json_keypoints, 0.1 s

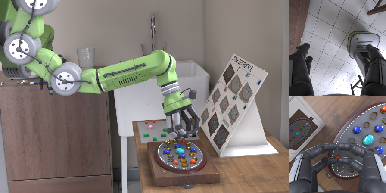R 441 -477 61, 14 -40 -91, -94 -34 0, 2, tips 18 -9 131, 18 8 131, -18 8 131, -18 -8 131. L 277 426 87, 0 0 -100, 0 -100 0, 126, tips 18 74 147, 18 -74 147, -18 -74 147, -18 74 147. Base. Camera -367 -1688 541, 46 86 -23, 87 -48 -4
{"right": {"points": [424.1, -429.5, 170.1, 450.8, -473.7, 61.3, 430.4, -481.0, 61.4], "thumb": [18.4, -9.4, 130.9], "index": [18.4, 8.2, 130.7], "middle": [-18.4, 8.3, 130.8], "ring": [-18.4, -8.0, 130.7]}, "left": {"points": [277.6, 426.2, 206.6, 277.4, 353.3, 86.6, 277.4, 499.4, 86.7], "thumb": [18.4, 74.0, 146.6], "index": [18.4, -74.1, 146.5], "middle": [-18.4, -74.1, 146.5], "ring": [-18.4, 74.1, 146.5]}, "base": [0.0, 0.0, 0.000]}

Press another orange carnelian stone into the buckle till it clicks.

{"right": {"points": [424.3, -431.2, 162.3, 450.3, -475.7, 53.5, 431.4, -482.4, 53.6], "thumb": [18.4, -5.5, 130.9], "index": [18.4, 4.6, 130.7], "middle": [-18.4, 4.7, 130.7], "ring": [-18.4, -4.4, 130.6]}, "left": {"points": [277.4, 426.1, 206.7, 277.2, 353.2, 86.6, 277.3, 499.3, 86.8]}, "base": [0.1, -0.3, 0.000]}
